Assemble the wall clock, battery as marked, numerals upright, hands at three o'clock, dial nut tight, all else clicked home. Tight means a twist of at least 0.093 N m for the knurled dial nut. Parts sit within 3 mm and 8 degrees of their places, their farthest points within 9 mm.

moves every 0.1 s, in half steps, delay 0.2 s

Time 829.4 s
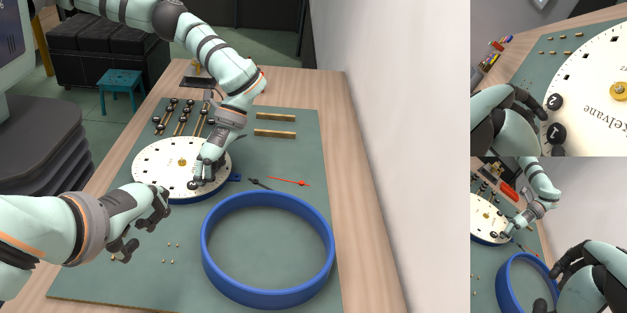C537 R476587327519595525556469577017t514518590i514560592m505537562e388533285 L492619393498600501547500588022t513485590i514437592m505463560e466565472

L496456557498526500500m500500501
L494474590498542500500
L493492612500554500500
L494498620500558500500e497492549
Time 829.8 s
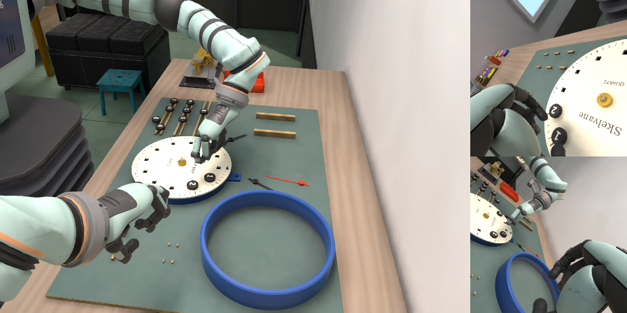C537 R476587327519595525556469577017t514518590i514560592m505537562e388533285 L491611404499600500563501578021t513484590i514437592m505463562e467562480

L494498622498558502500e496488547
L492498622500558502500
L492500622500558502500
L492502620500558502500
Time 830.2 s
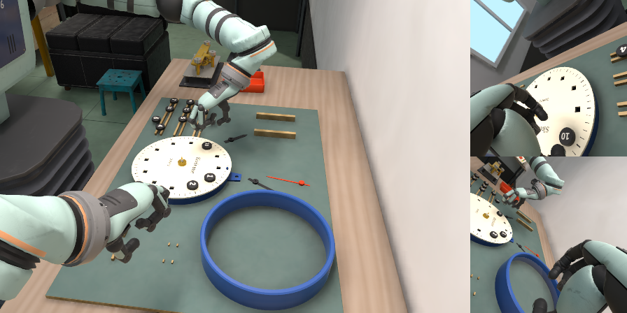C537 R476587327519595525556469577017t514518590i514560592m505537562e388533285 L490611430499600500590501544022t513484590i514437592m505463562e465560492

L493508612500554502500
L495528583500540502500
L496546547502524502500
L497550523
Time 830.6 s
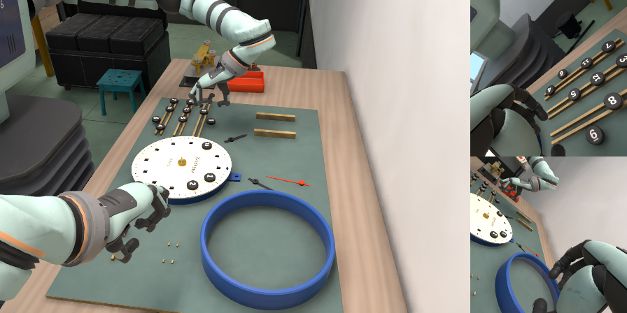C537 R476587327519595525556469577017t514518590i514560592m505537562e388533285 L489614453498600499600502508022t513484590i514437592m505463562e463559501

L497542506
L498522500
hold
L496498503
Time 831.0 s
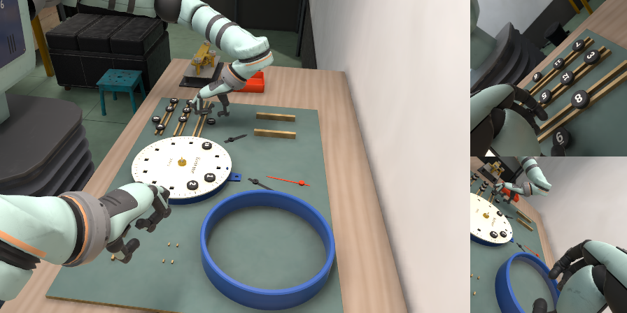C537 R476587327519595525556469577017t514518590i514560592m505537562e388533285 L489623455497600500600503504022t513484590i514437592m505463562e462565500

hold
L498498502t500497500i500503500
L500506500498500498500t501495500i500505500
L502514498497500496500i500505500
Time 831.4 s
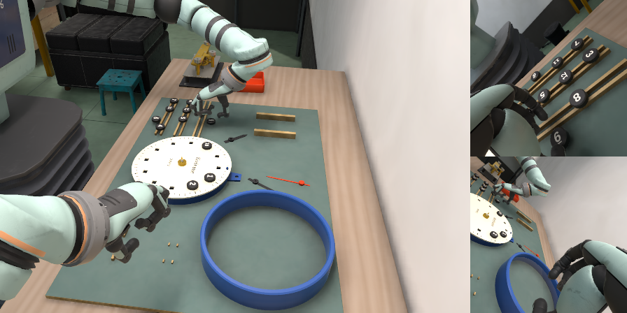C537 R476587327519595525556469577017t514518590i514560592m505537562e388533285 L489623455497600500600503504021t513484590i514437592m505463562e462565501

L500512500i501505500
L498508502500500498500t500498500i501505500
Li501505500
Lt500498500i500505500
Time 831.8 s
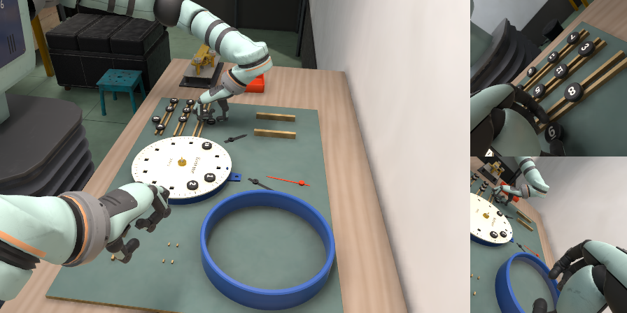C537 R476587327519595525556469577017t514518590i514560592m505537562e388533285 L490626455499600499600501504013t514479590i515444592m505463562e461567500

Li499500500
Lt500498499i500503498m500500499
Lt500494497i501506496m500500497
L498494500t501491496i502510495
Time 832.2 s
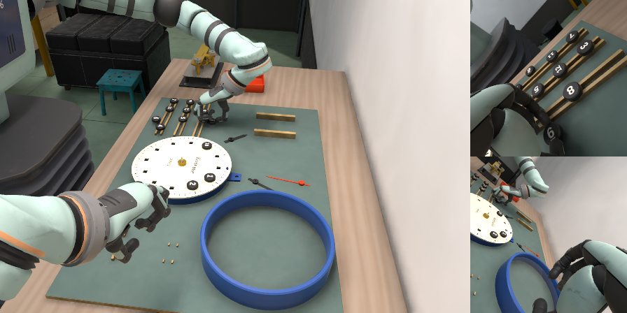C537 R476587327519595525556469577017t514518590i514560592m505537562e388533285 L490626455499600499600501504011t514478591i515446592m505463562e461567500

L498478500m500500497
L496458501500496500500t501491497i502511496m500500497
L489446491500478500500
L481446480500458500500m500500497
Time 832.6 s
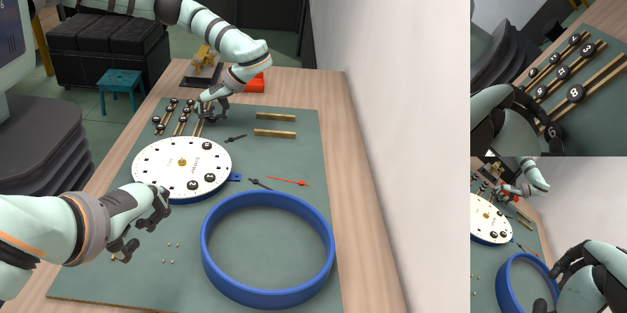C537 R476587327519595525556469577017t514518590i514560592m505537562e388533285 L490622455500600500600500505010t515477591i515446591m505463559e461564501

L473462467500434500500t501490495
L466484458498414502500
L464494455498406502500m500500498
R498496502 L464498455498406500500
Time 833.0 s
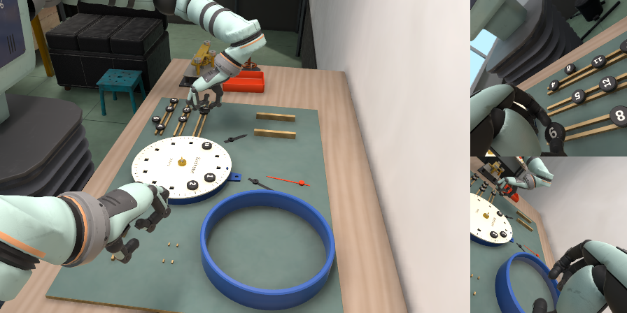C537 R476587327519595525556469577017t514518590i514560592m505537562e388533285 L484614448500600500586500550010t515477591i515447592m505463556e458562510

L464500455498406500500e465504551
L463498453496404501500t500490495m500499498
L463498453498404500500
L463500453498406500500
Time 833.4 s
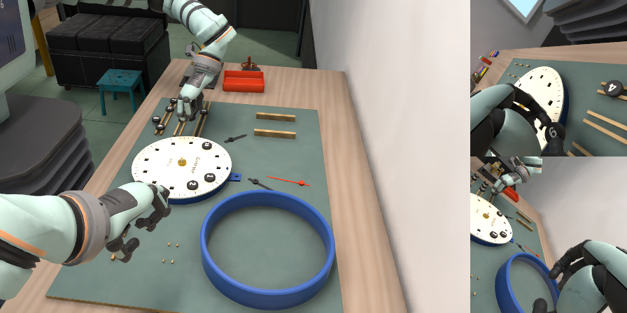C537 R476587327519595525556469577017t514518590i514560592m505537562e388533285 L477614437500600500532500595010t515477591i515447592m505463554e451562521

L461500451498406498500
L459498449496406499500e505540477
L461496451496406499500e514564452
L463496451498404500500
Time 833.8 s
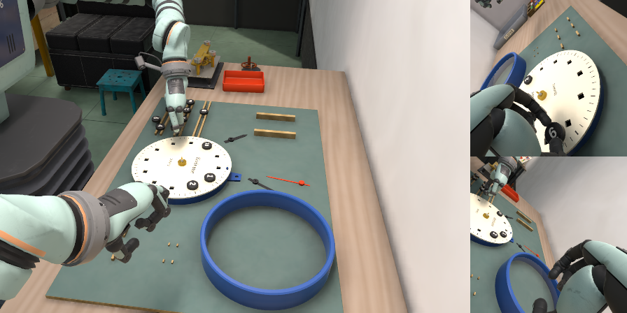C537 R476587327519595525556469577017t514518590i514560592m505537562e388533285 L469615427500600500462500593010t514477591i515447592m505462553e450565521

L465496450498404500500
L465496452500404498500
L466500456500410498500
L468506460499422496500
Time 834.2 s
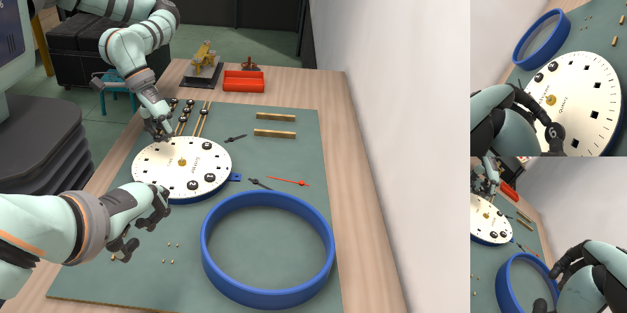C537 R476587327519595525556469577017t514518590i514560592m505537562e388533285 L461615416500600499410500544010t514477591i515447592m505462553e457579499

L478518473502452498500
L490528489502480498500
L496520501
hold
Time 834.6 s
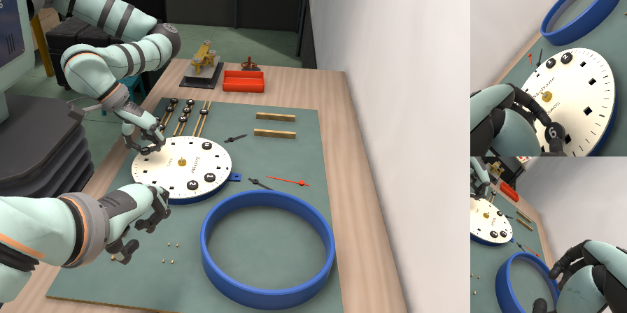C537 R476587327519595525556469577017t514518590i514560592m505537562e388533285 L457619409502600499400502506010t514477591i515447592m505462553e457584481

L498498502
hold
L498498500501500504500
L500498502498504518500
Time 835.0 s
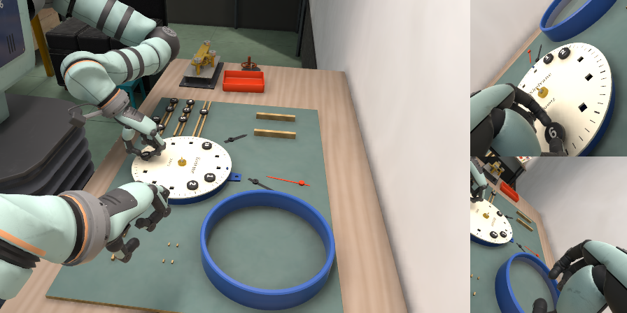C537 R476587327519595525556469577017t514518590i514560592m505537562e388533285 L457620410502600500400502506010t514477591i515447592m505462553e457585481

L503498504496508531500
L503498504495508523500
L500498502497504508500
hold
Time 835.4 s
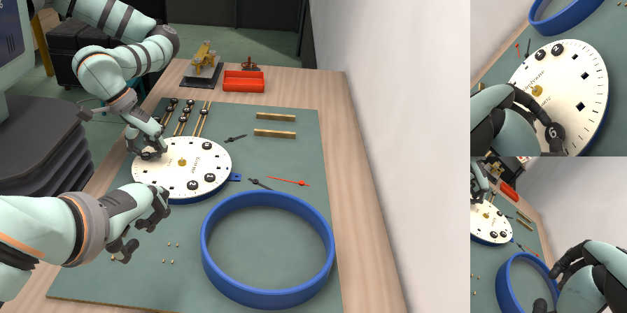C537 R476587327519595525556469577017t514518590i514560592m505537562e388533285 L457620410486599498401487511010t514477591i515447592m505462553e457585485

hold
L496500503
L498504502
L498504502500502500500
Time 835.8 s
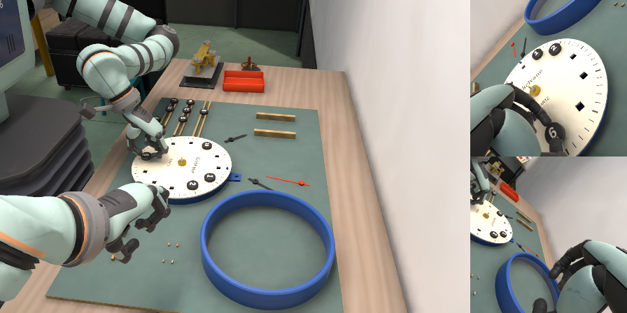C537 R476587327519595525556469577017t514518590i514560592m505537562e388533285 L457620409486599498402486511010t514477591i515447592m505462553e456585485

L498504502500504500500
L498502502500504500500
hold
hold
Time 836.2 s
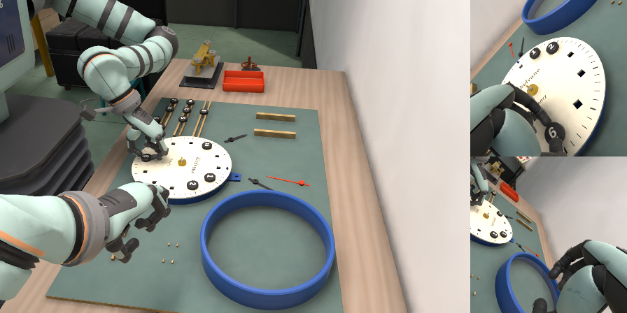C537 R476587327519595525556469577017t514518590i514560592m505537562e388533285 L457621409485599498402486513010t514477591i515447592m505462553e456586486

L498502502t500488494i502513493
L498506502500502500500t502482490i504519488m500500501
L496512503500504500500t502479489i505520486
L496514503i505521486
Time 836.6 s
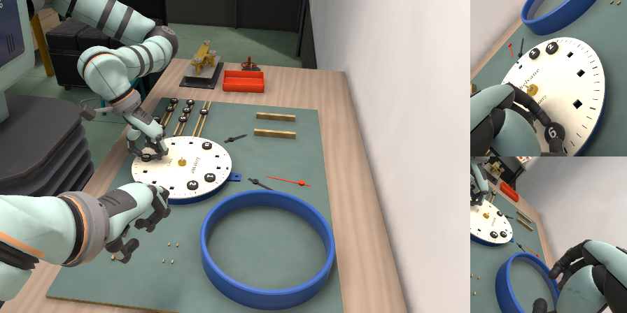C537 R476587327519595525556469577017t514518590i514560592m505537562e388533285 L457621409485599498402486514010t514477591i515447592m505462553e456586486

L496514503m500500499
L498516502
hold
L496516503
hold
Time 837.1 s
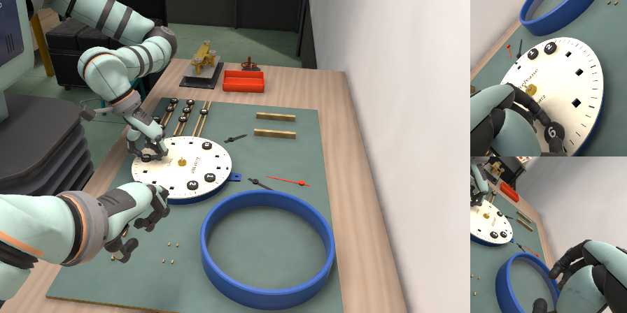C537 R476587327519595525556469577017t514518590i514560592m505537562e388533285 L457622410486599498402486515010t515477590i515446592m505462553e455587487

hold
L496506503t501489496i502512495
L496498503t500500501i500501500
L496496501t500501500i500499500
Lt500502500i500498500
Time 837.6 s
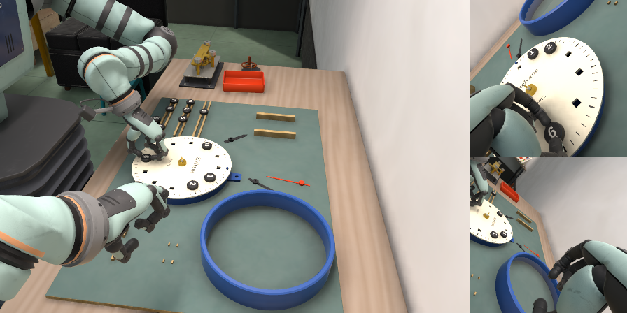C537 R476587327519595525556469577017t514518590i514560592m505537562e388533285 L457622410485599498402486515010t515477591i515446592m505462552e456586486

L496496503t500503499i500497499
L496494503t500504500i500497500
L498494502t499506500i499492500m500501504
Lt499504500m500502506
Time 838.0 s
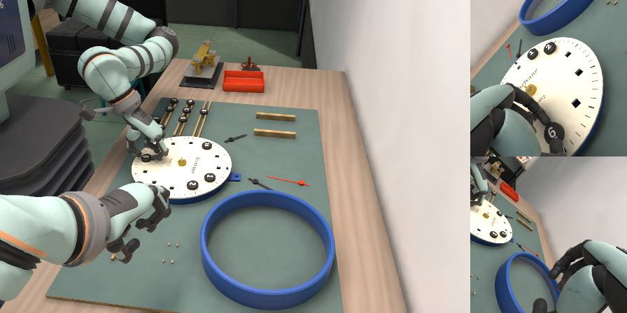C537 R476587327519595525556469577017t514518590i514560592m505537562e388533285 L457621410485599499402486515014t514479590i515444592m505462552e456586486

L498496502i499495500m500501507
L498492502m500500505
L498478502i500500499m500500504
L499464504500502500500m500500503
